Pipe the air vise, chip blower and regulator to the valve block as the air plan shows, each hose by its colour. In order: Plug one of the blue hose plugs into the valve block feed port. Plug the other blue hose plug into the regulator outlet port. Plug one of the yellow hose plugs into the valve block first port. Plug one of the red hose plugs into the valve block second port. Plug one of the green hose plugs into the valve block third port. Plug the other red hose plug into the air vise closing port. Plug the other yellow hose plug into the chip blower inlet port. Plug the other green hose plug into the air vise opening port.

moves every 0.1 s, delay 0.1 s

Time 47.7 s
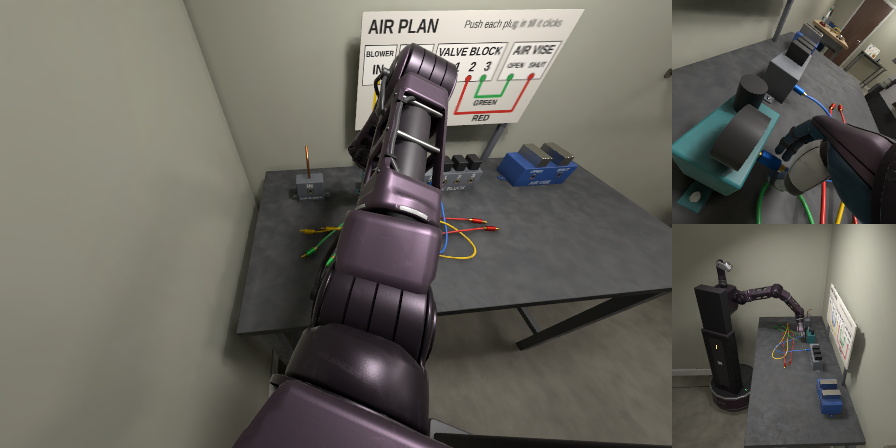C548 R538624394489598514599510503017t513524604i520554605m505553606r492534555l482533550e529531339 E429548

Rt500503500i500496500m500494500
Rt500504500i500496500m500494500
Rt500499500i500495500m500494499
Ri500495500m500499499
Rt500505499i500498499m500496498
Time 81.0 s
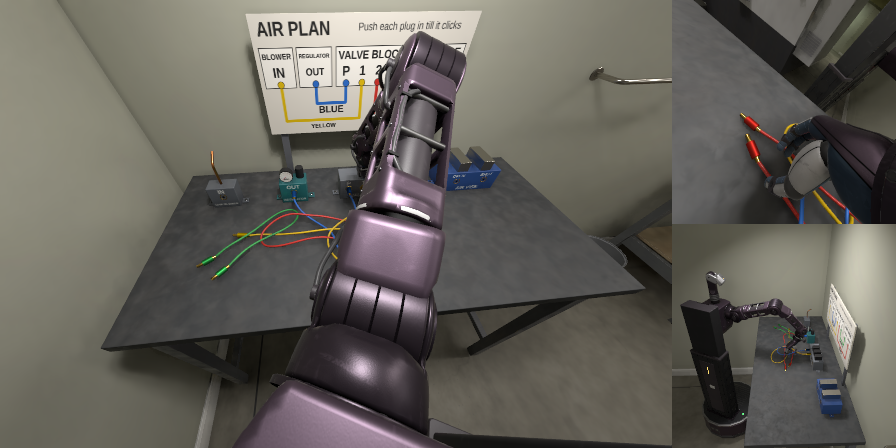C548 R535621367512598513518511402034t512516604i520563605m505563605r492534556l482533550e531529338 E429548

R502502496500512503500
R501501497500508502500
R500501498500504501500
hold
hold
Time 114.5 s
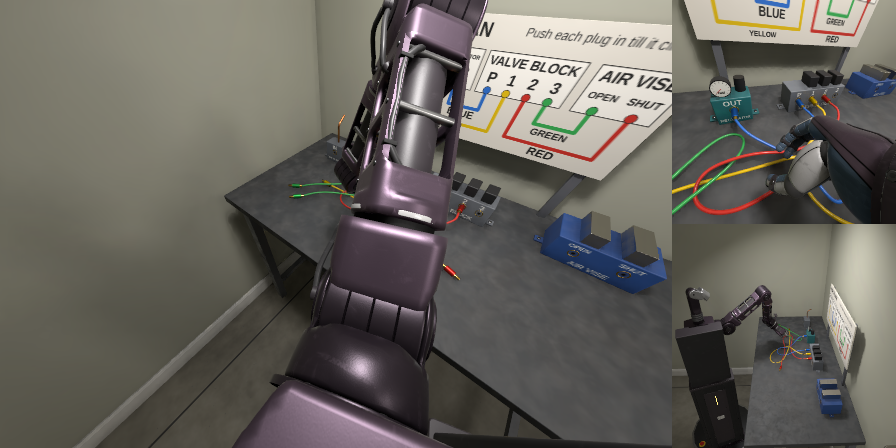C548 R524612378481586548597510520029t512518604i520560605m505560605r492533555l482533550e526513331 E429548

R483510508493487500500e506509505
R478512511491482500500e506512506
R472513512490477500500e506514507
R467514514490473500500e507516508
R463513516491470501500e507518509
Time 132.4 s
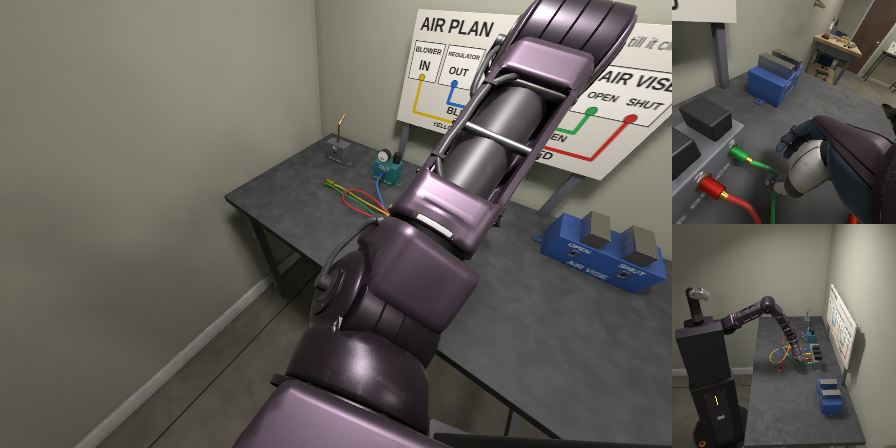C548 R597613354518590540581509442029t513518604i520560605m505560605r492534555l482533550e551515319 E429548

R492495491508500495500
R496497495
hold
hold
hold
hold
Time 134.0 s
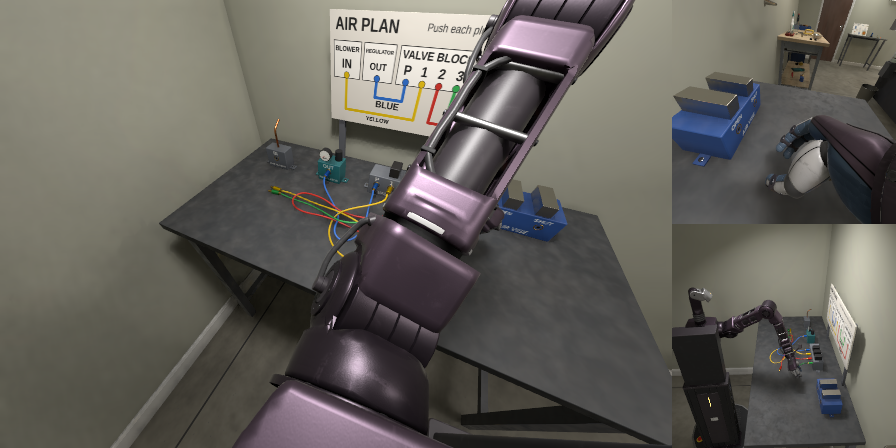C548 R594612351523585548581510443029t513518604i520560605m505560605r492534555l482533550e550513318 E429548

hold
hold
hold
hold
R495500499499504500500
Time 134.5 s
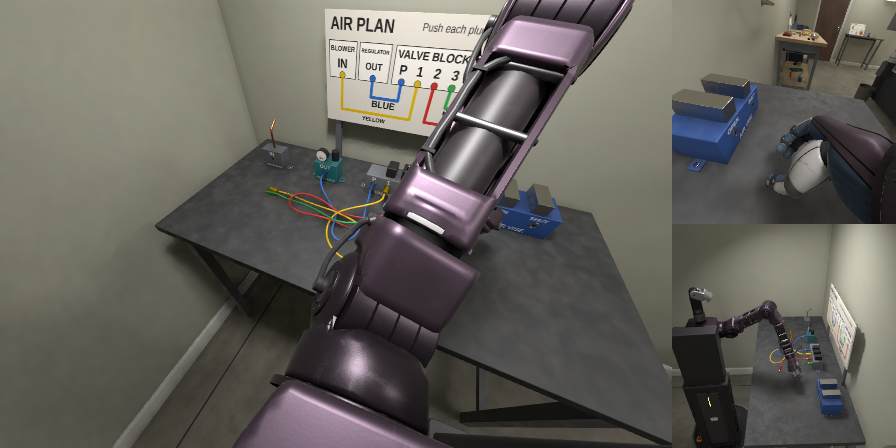C548 R594612351523585548581510443029t513518604i520560605m505560605r492534555l482533550e550513318 E429548

R489500499498508501500
R484501499497511501500
R480501499497514502500
R478502498497517502500
R477501498497518503500
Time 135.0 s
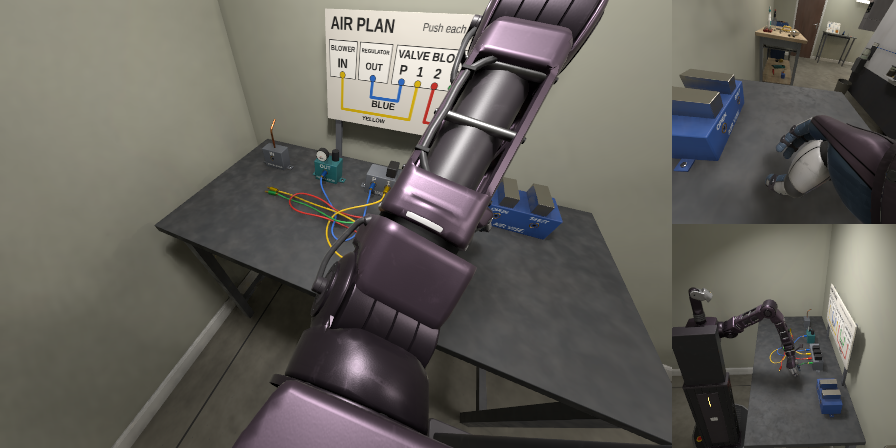C548 R587612351530587538567509427029t513518604i520560605m505560605r492534555l482533550e547514321 E429548

R477502498496518504500
R477502499496518504500
R477502498497519504500
R477501498497518504500
R477502498497518504500
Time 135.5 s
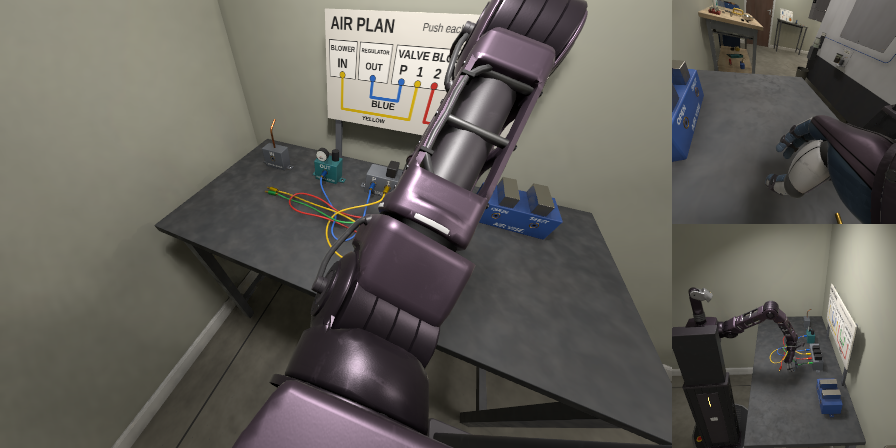C548 R576613349534591523540508409029t513518604i520560605m505560605r492534555l482533550e547517324 E429548

R477502498497518504500
R477502499498519504500
R477501498498518505500
R478501498499518505500e495506507
R478502498499518505500e490504509
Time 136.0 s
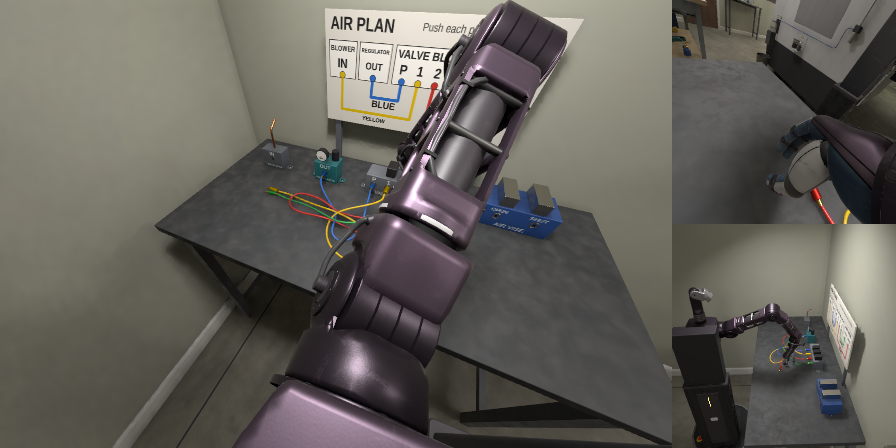C548 R565614348531595508508506401029t513518604i520560605m505560605r492534555l482533550e546521326 E429548

R478502498499518504500e490505509
R478502498499518505500e496506506
R479503497500519505500
R480505497500519505500
R480506497501518505500
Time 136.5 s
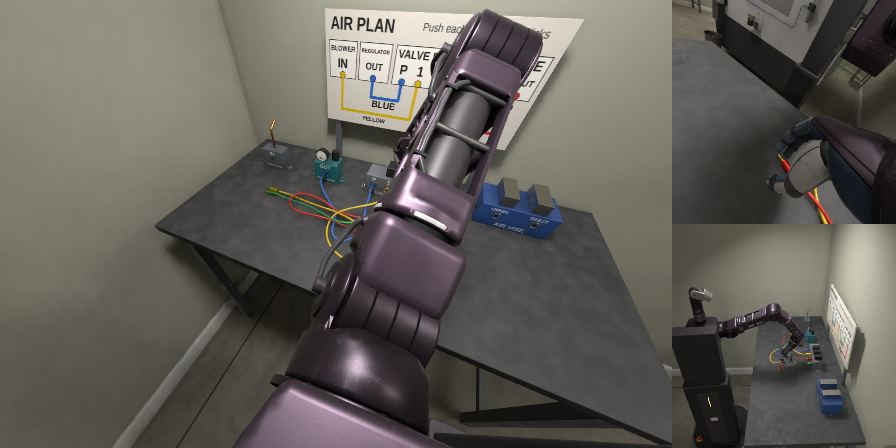C548 R554616347524597498475504403029t513518604i520560605m505560605r492534555l482533550e545523329 E429548

R479507498501518505500
R479508497501518505500
R480509497501518505500
R481509496502517504500
R482508496502515504500
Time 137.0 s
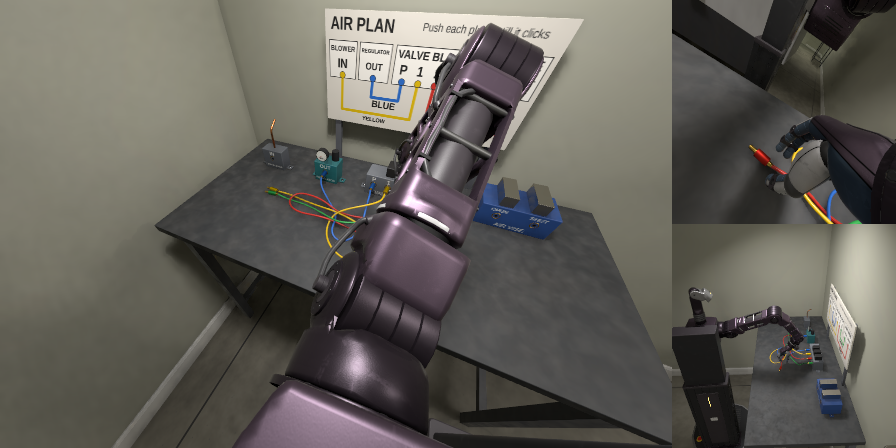C548 R544621346515599494446503416029t513518604i520560605m505560605r492534555l482533550e547526329 E429548

R486505497501512503500
R490503498501509502500
R494502499501505501500
hold
hold
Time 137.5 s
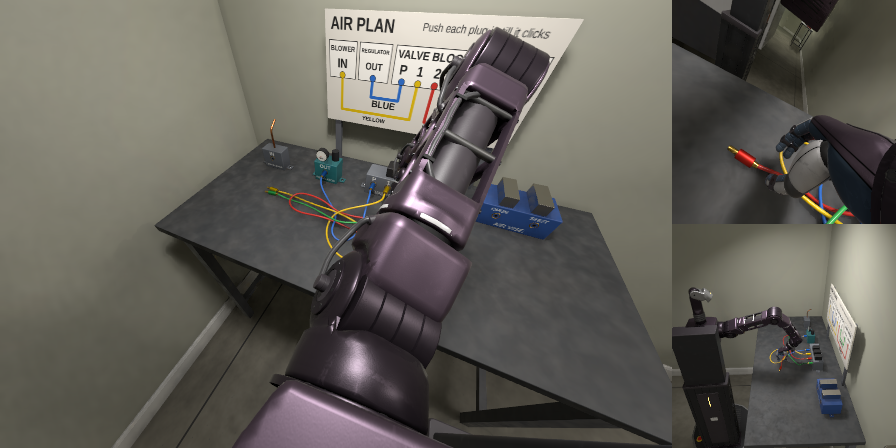C548 R540623345511599494435502424029t513518604i520560605m505560605r492534555l482533550e548526328 E429548

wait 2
R503506495500499500500
R507512491
R509516489500498500500
R509516489500498500500
R505514492
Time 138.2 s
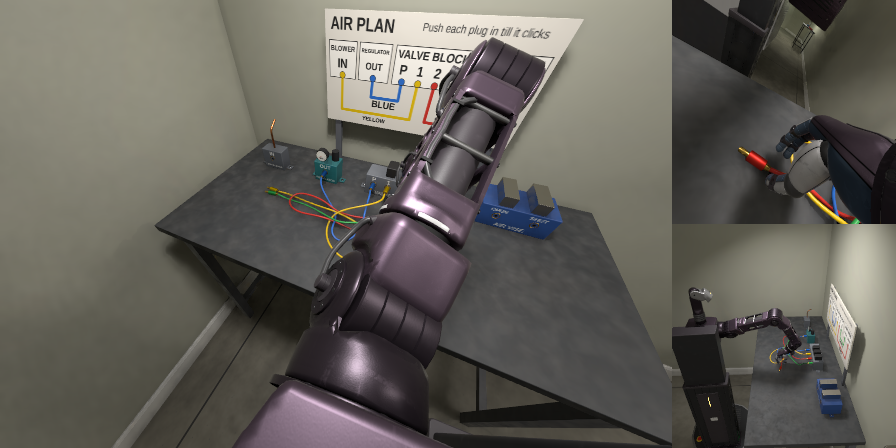C548 R543629342510599494437502422029t513518604i520560605m505560605r492534555l482533550e549529329 E429548

R502511495500499500500
R500509498
R499509499
R499506499
hold
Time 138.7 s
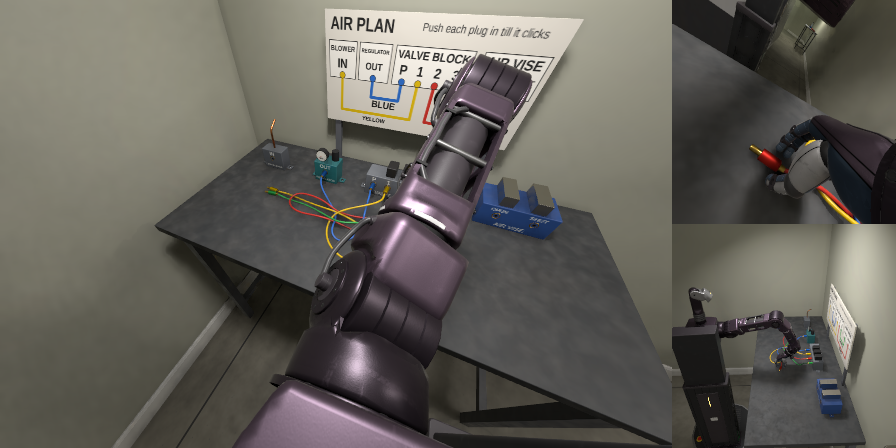C548 R544634340510599494438501422029t513518604i520560605m505560605r492534555l482533550e549533331 E429548

hold
Rt500505500i500495500m500496500
hold
Rt500505500i500495500m500495500
Rt500504500i500495500m500496500
Rt500504500i500495500m500496500
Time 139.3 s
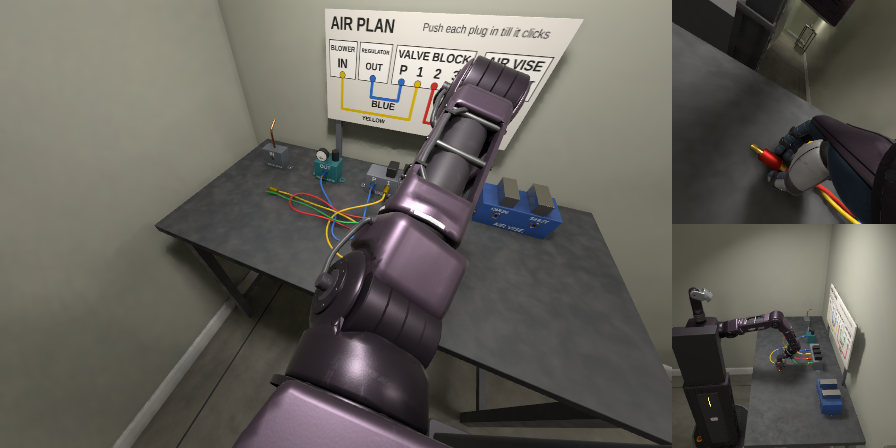C548 R544634340510599494438501422019t513523604i520555605m505556605r492534555l482533550e549533331 E429548

Rt500504500i500495500m500496500
Rt500504500i500495500m500496500
Rt500499500i499500500m500496500
Rm500496500
Rm500496500
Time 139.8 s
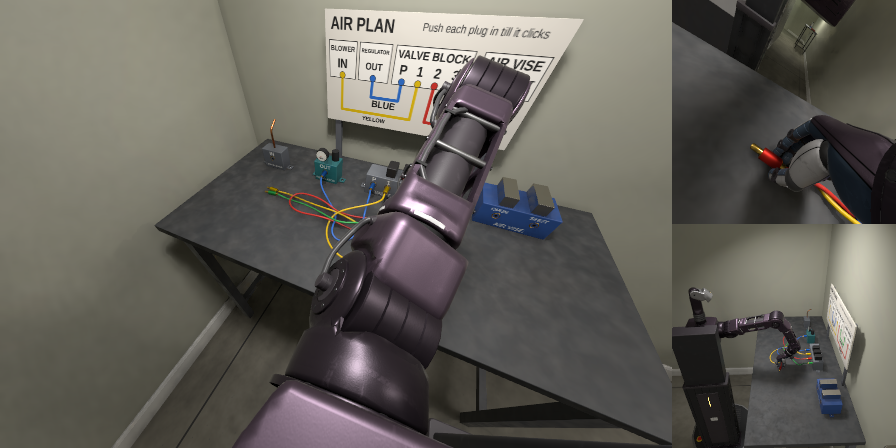C548 R544634340510599494438501422013t513525605i520552606m505550605r492534555l482533550e549533331 E429548

Rm500496500
Rm500496501
Rm500495500
Rt500505499i500498499m500499499
Rt501513496i500494498m500497497r500500499l500500499
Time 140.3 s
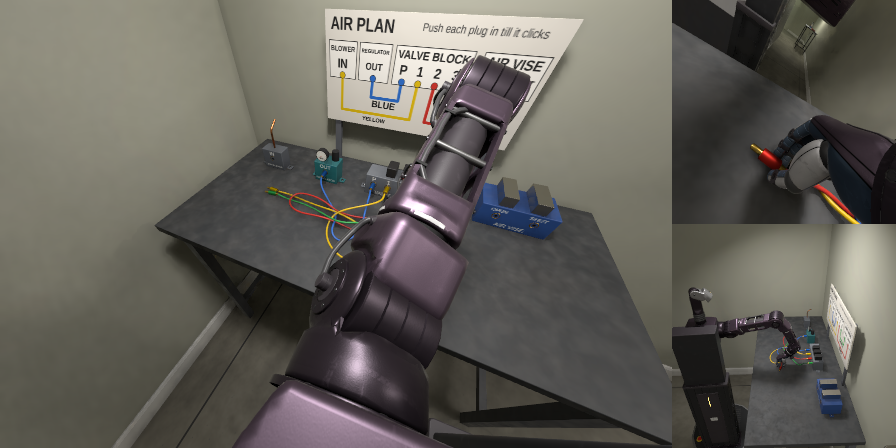C548 R544633340510599494438501422013t513523605i519552606m505545606r492534555l482533550e549533331 E429548

Rt501520494i499492497m499494496r500500497l500500498
Rt501514496i499494498m499495497
Rl501500498
Rr500500498l501500498
Rt501513496m500494497r500500498
hold
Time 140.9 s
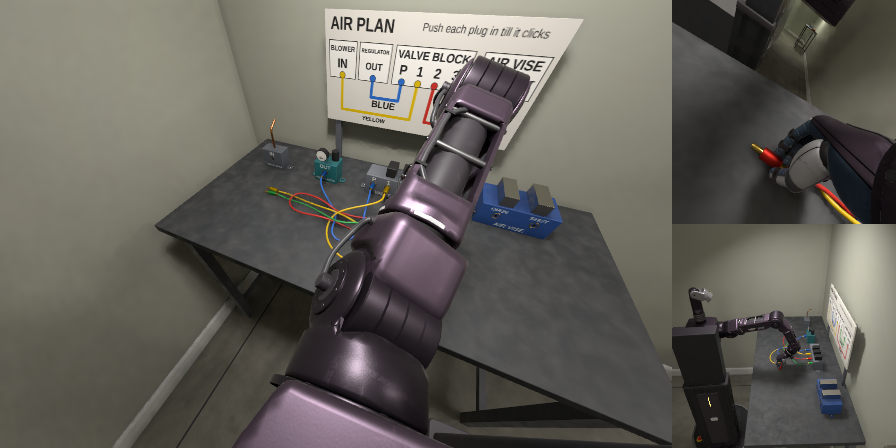C548 R544634340510599494438502422009t513527604i519551605m505546605r492534551l483533546e549533331 E429548

Rt501514496r500500498l500500498
R499494499i499493498r500500498
R499484499t501515495m500493497r500500498l500500498
R499472499r500501498l500501499e505482489
R499465499t502516495i499492498l500501499
R499464499m499492496
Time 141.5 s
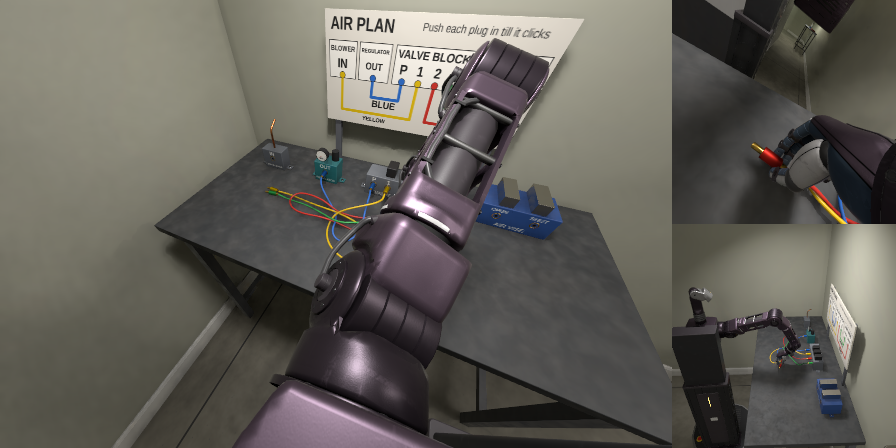C548 R544624340510599494438502422009t513527604i519551605m505547605r492534548l482534544e550526326 E429548

R499471499t502517494i499491497m499491496r500501499l500501499
R499481500t502518494
R499491500i499490496m500490495
Rr499501499
hold
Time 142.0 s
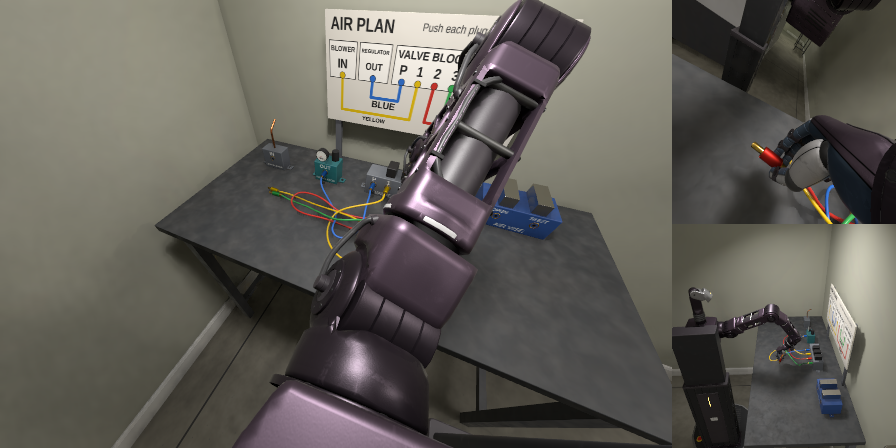C548 R544616341511599494438502422009t513527604i520550605m505546606r492535547l482535543e550520323 E429548

hold
hold
hold
B495500500
B486501500
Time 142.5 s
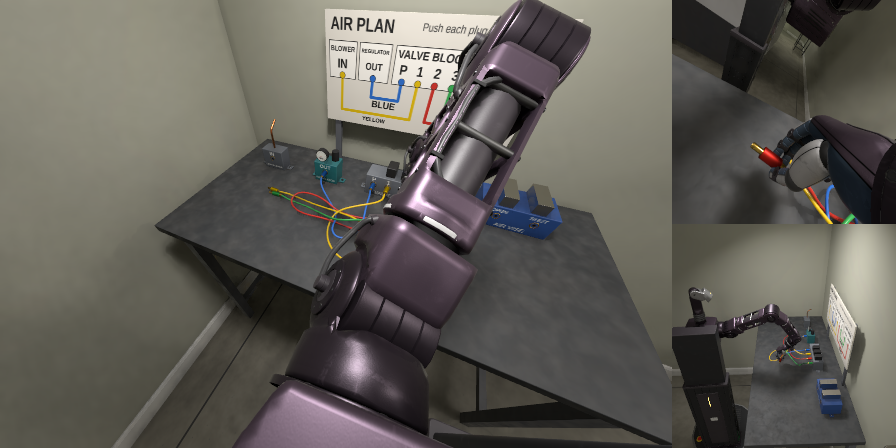C548 R544616340511599494438502422009t513527604i520550605m506546606r491536547l482535543e551520323 E429548

B474502500
B463503500
B454504501
B446505501
B440505501
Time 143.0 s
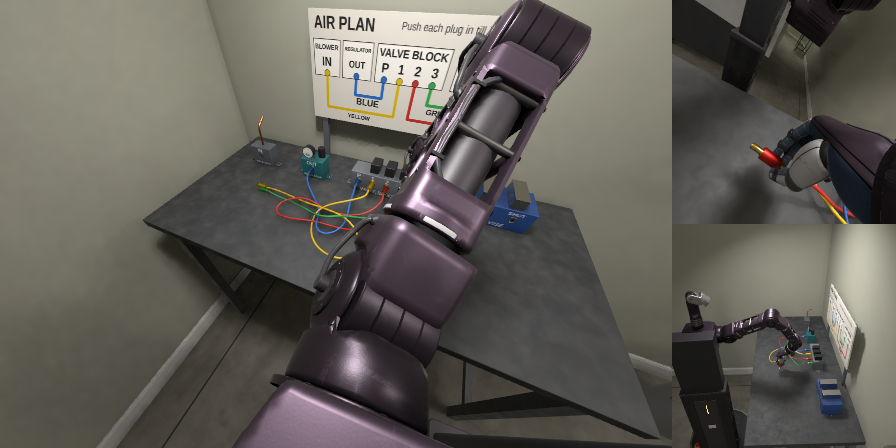C548 R544616340511599494438502422009t513527604i520550605m506546606r491536547l482535543e551520323 E429548

B438505501
B436505501
B437505501
B441505501
B446505501
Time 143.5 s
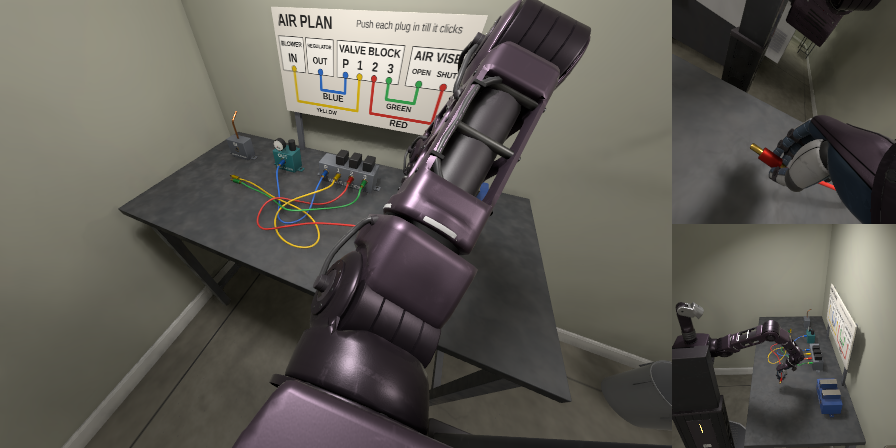C548 R544616341510599494438502422009t513527604i520550605m506546606r491536547l482535543e550520323 E429548

B454504500
B462503500
B472502500
B484502501
hold
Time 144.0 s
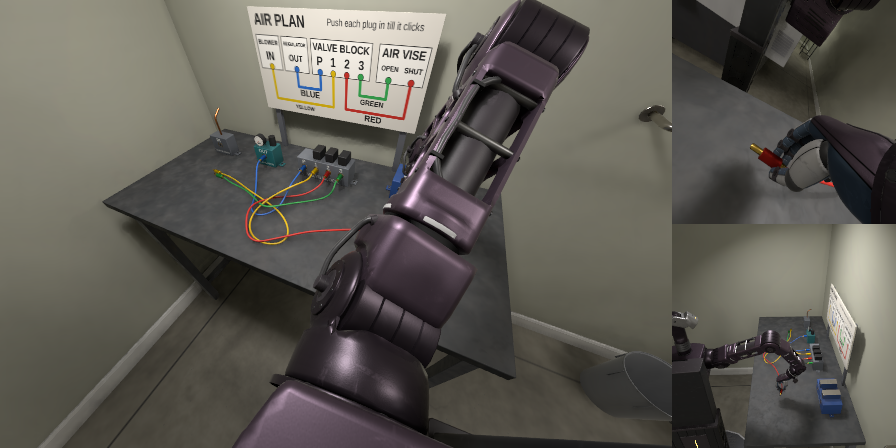C548 R543616341510599494438501422009t513527604i520550605m506546606r491536547l482535543e549520324 E429548

hold
hold
hold
hold
hold
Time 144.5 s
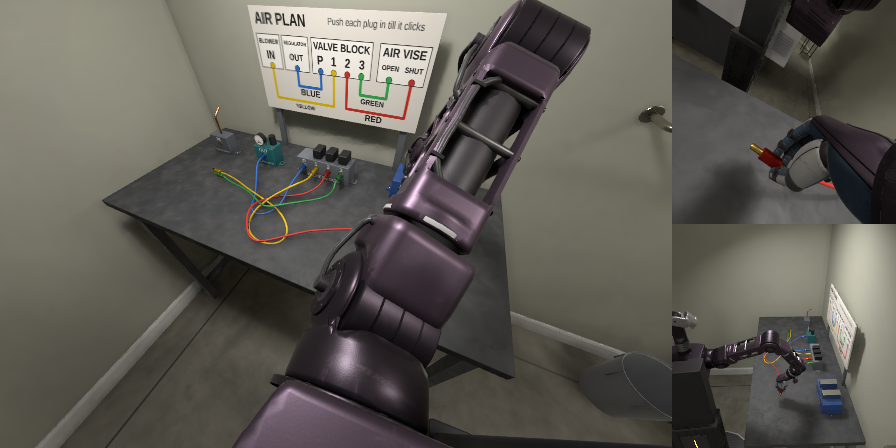C548 R544616341510599494438502422009t513527604i520550605m506546606r491536547l482535543e550520323 E429548

hold
hold
hold
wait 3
R500500500500496500500
R502500500500492500500
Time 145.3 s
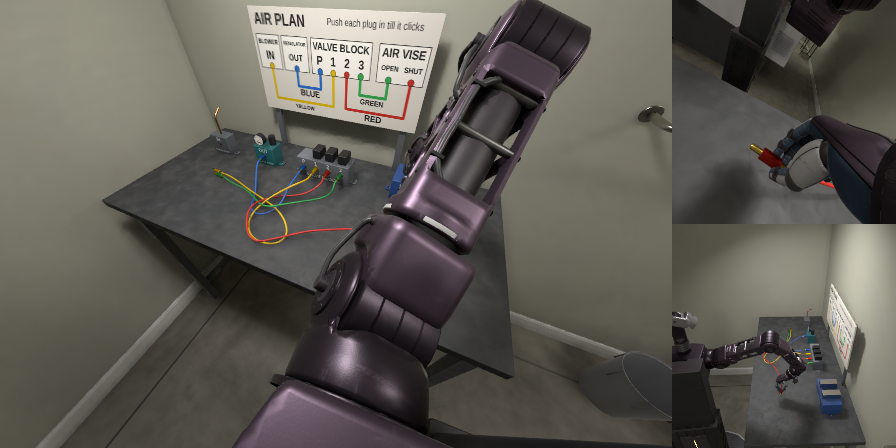C548 R544616341510599494438502422009t513527605i520550605m506546605r491536547l482535543e550520323 E429548

R504500501501487499500
R505500502501484499500
R505501502501482499500
R506501502501481500500
R506501502501480500500
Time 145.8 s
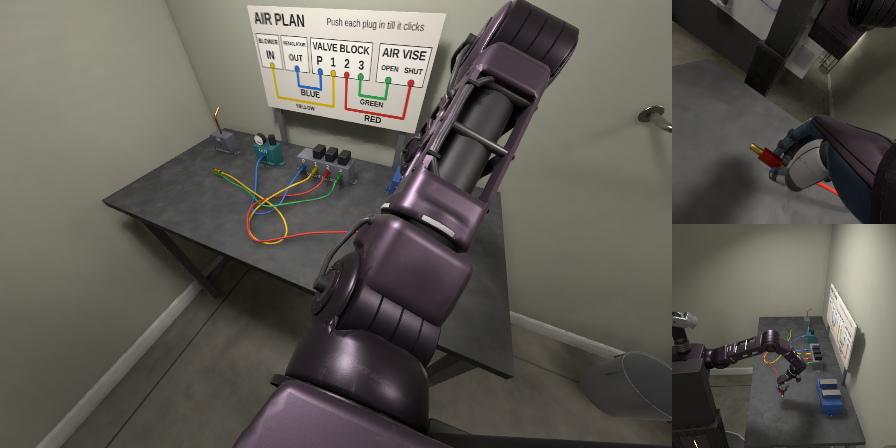C548 R547616342512599498460503408009t513527605i520550605m506546605r491536547l482535543e548521325 E429548

R507500501501480499500
R507500501501480499500
R506500502501481500500
R506500502501481500500
R507500502501480499500
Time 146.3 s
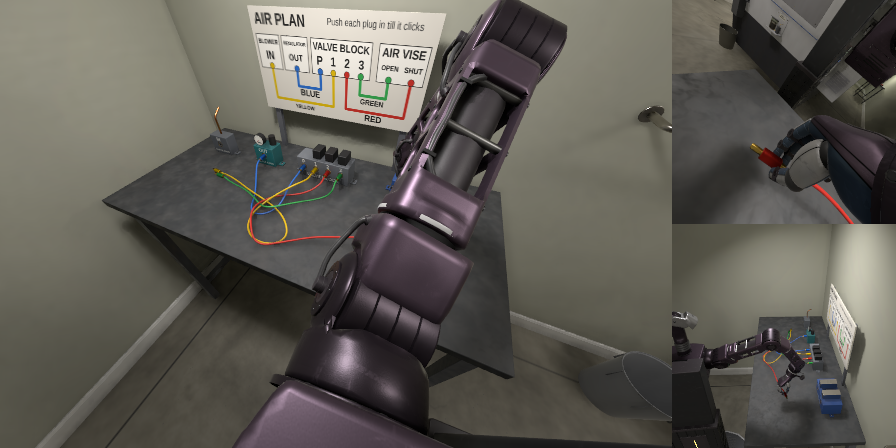C548 R551617343512599504494505400009t513527605i520550605m505546605r491536547l482535543e546520326 E429548

R507500501501480499500
R507500502501481500500
R507500502501481500500
R507500502501480500500
R506501501501480500500e501498498
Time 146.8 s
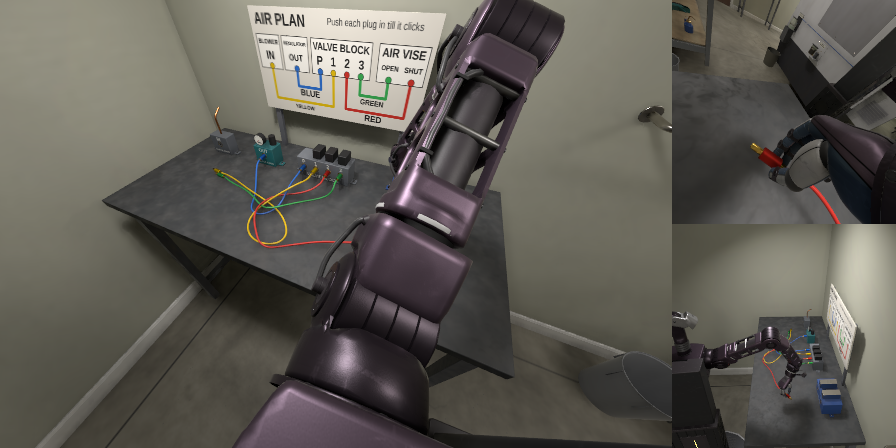C548 R555617345510599509528506404009t513527605i520550605m505546605r491536547l482535543e544518326 E429548

R507501502501480500500
R507501502501481500500
R507500502501481500500
R507500502501481501500
R507500501501480501500
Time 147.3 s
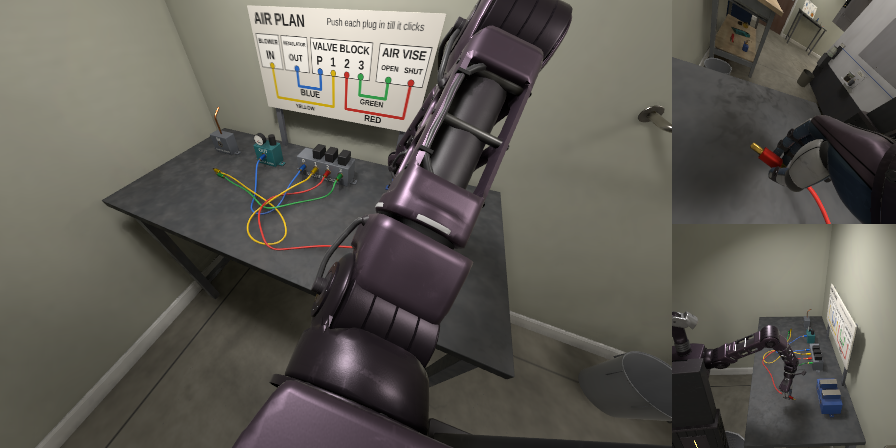C548 R559618346506599514559508420009t513527605i520550605m505546605r491536547l482535543e544516324 E429548

R507501501501480500500
R507501502501481500500
R508501503500481500500
R508501504500481501500
R509505508501482501500
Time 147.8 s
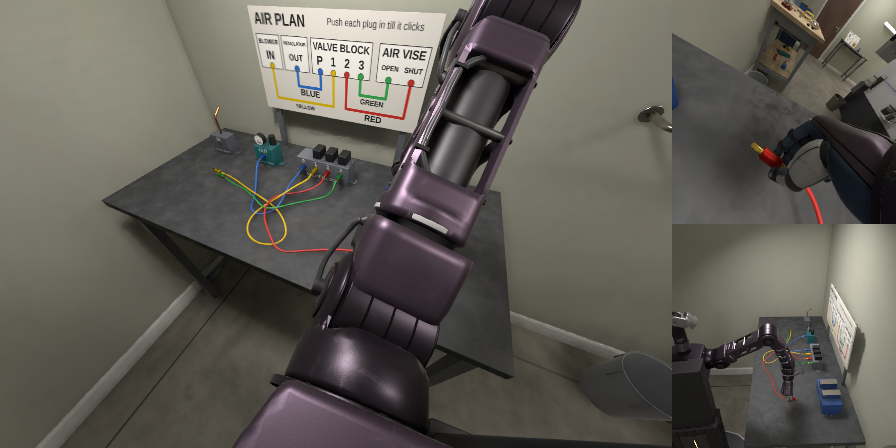C548 R563619348499599515583509444009t513527605i520550605m505546605r491536547l482535543e544514323 E429548

R511508513501484500500
R512512520500491500500
R512513525500496500500
R510509525
R508503521
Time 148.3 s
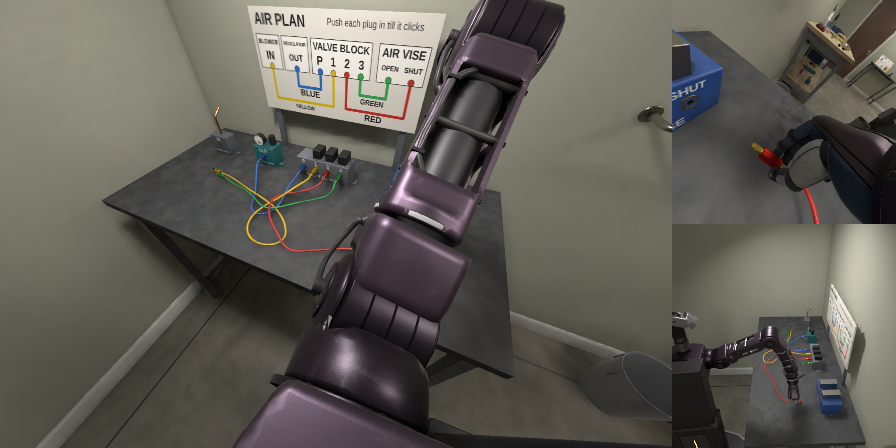C548 R569625358495599515591510461009t513527605i520550605m505546605r491536547l482535543e545521327 E429548

R504499511
hold
hold
hold
hold
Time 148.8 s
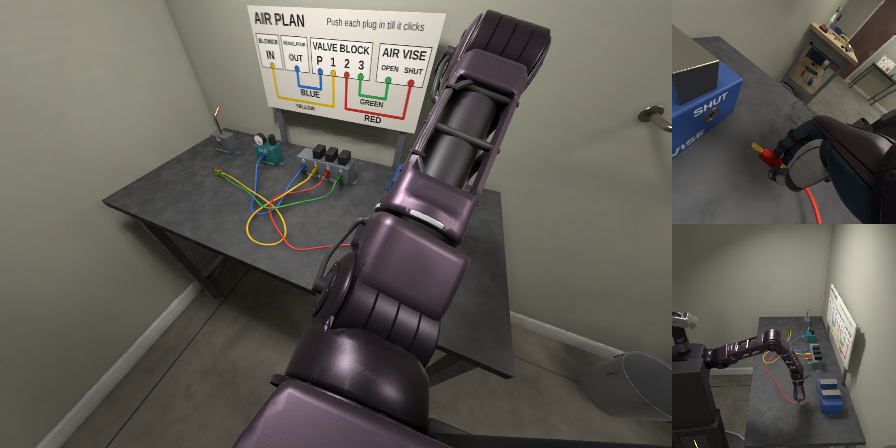C548 R571625362495599515591510461009t513527605i520550605m505546605r491536547l482535543e545522328 E429548

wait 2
R503499507
R506499515
R508500520500499500500e507514503
R509500520
R508500518500499500500
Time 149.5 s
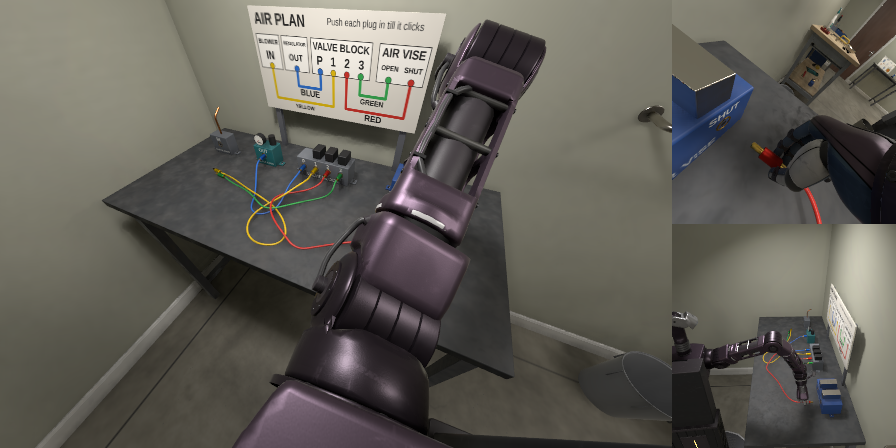C548 R574624368495599515592510461009t513527605i520550605m505546605r491536547l482535543e548526329 E429548

R507499516500499500500
R504499512
R502499507
R501499504
R501499504
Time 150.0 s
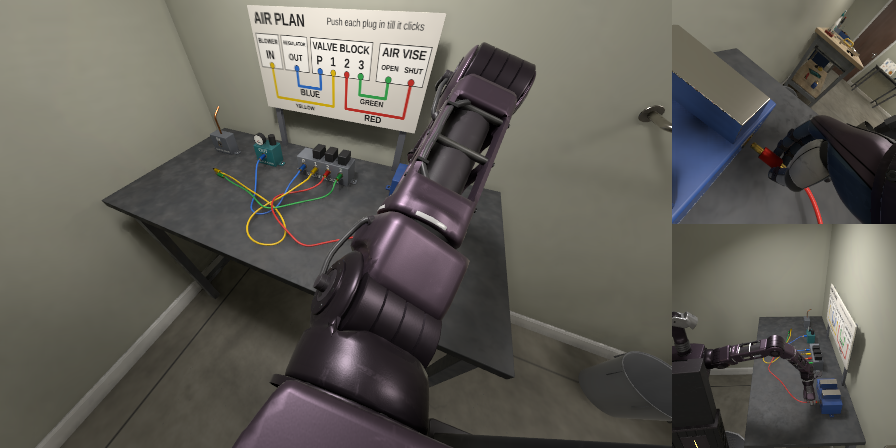C548 R577625374495599515592511462009t513527605i520550605m505546605r491536547l482535543e548530330 E429548

R501499504
R501499504
hold
hold
hold
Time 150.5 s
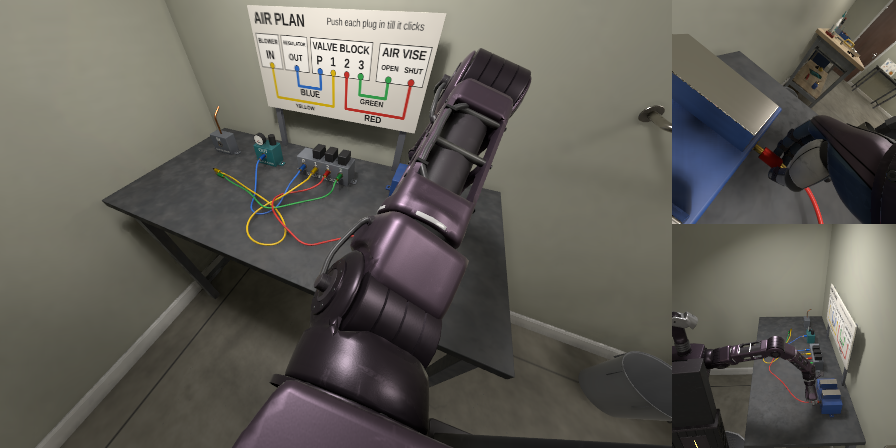C548 R578624376495599515592511462009t513527605i520550605m505546605r491536547l482535543e548531331 E429548

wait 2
R500499501t502521492i498490497m499490495
R501500503t502522492
R501500504
R501500506i498489496m499489494
R501499507
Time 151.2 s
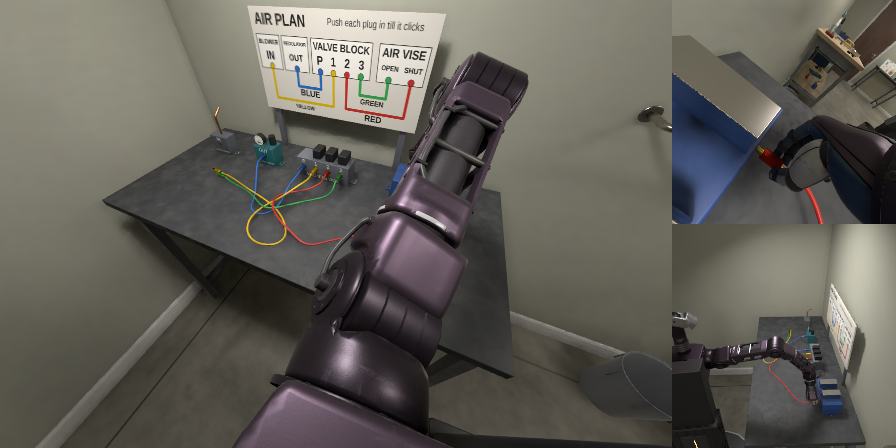C548 R578625378495599515592510462008t512527605i520550605m505546605r491536547l482535543e548533332 E429548

R501500507
hold
hold
R500500506t504527489i498487495m499487493
R500500508t506537479i497481491m498481488
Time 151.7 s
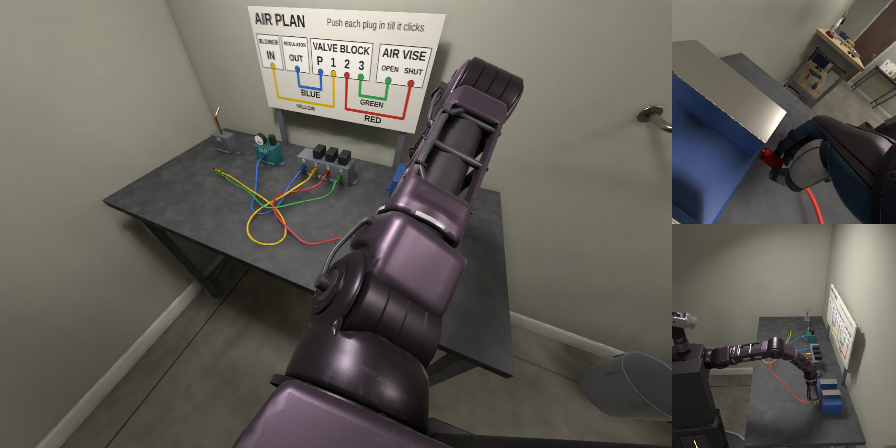C548 R579625379495599514592510462008t512527605i520550605m505546605r491536547l482535543e548534333 E429548

R501500510t506539478i496480491
R502500510t507539477i497479490
R502500511m499480487
R501501511
R501500510501499500500
